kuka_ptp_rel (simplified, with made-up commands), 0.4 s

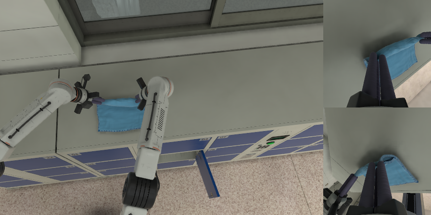R joints 125 14 8 41 41 -93 9, 818 -263 1064, 16 46 -88, 20 -88 -42, 9. L joints 109 7 79 50 -39 -81 -113, 800 -83 1064, 25 -41 -87, 0 -90 43, 9. Torso joints 655. Camera 343 -408 2153, 37 3 -93, 6 -100 0

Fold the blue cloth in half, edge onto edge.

R: PTP_REL {A1 4.20, A2 3.13, A3 0.54, A4 6.61, A5 2.65, A6 -7.34, A7 5.22}
R: GRIP(0.0)
L: PTP_REL {A1 0.58, A2 6.68, A3 2.31, A4 12.18, A5 3.50, A6 0.92, A7 6.71}
L: GRIP(4.1)
SET_torso({t1 -1.1})
